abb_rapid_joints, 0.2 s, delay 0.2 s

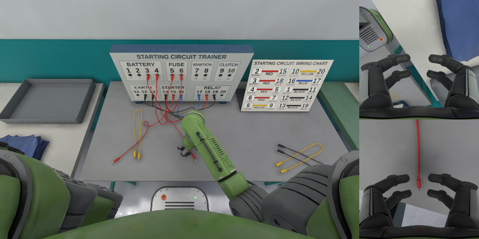R joints -28 -51 90 55 42 -122 132, 340 -59 868, -6 -4 -100, 47 -88 1, 33, tips 18 -25 130, 18 24 130, -18 24 130, -18 -24 130. L joints 71 2 73 33 131 140 -60, 252 643 976, 7 -4 -100, 45 89 -1, 33, tips 19 25 131, 18 -24 131, -18 -24 131, -18 24 131. Torso joints 759. Base. Head 0 60. Camera 98 2 1589, 50 0 -87, 0 -100 0
T_ROB_R: MoveAbsJ [-28.1,-51.0,90.3,54.9,41.6,-121.6,131.7], vmax, fine, tool0;
T_ROB_R: g_MoveTo 33.1;
T_ROB_R: Set_thumb [18.1,-24.6,130.4];
T_ROB_R: Set_index [18.4,24.5,130.1];
T_ROB_R: Set_middle [-18.4,24.3,130.3];
T_ROB_R: Set_ring [-18.4,-24.1,130.1];
T_ROB_L: MoveAbsJ [71.2,2.2,72.8,33.0,130.8,139.6,-60.3], vmax, fine, tool0;
T_ROB_L: g_MoveTo 33.1;
T_ROB_L: Set_thumb [18.7,24.8,130.8];
T_ROB_L: Set_index [18.4,-24.4,130.8];
T_ROB_L: Set_middle [-18.4,-24.3,130.7];
T_ROB_L: Set_ring [-18.4,24.2,130.6];
Set_torso [759.0];
Set_base [0.0,0.0,0.0];
Set_head [0.0,60.0];

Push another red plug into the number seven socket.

T_ROB_R: MoveAbsJ [-28.3,-51.9,89.6,55.8,40.8,-120.3,130.9], vmax, fine, tool0;
T_ROB_R: Set_index [18.4,24.6,130.1];
T_ROB_R: Set_middle [-18.4,24.4,130.2];
T_ROB_R: Set_ring [-18.4,-24.2,130.0];
T_ROB_L: g_MoveTo 32.9;
T_ROB_L: Set_index [18.4,-23.9,130.7];
T_ROB_L: Set_middle [-18.4,-24.0,130.5];
T_ROB_L: Set_ring [-18.4,23.8,131.0];
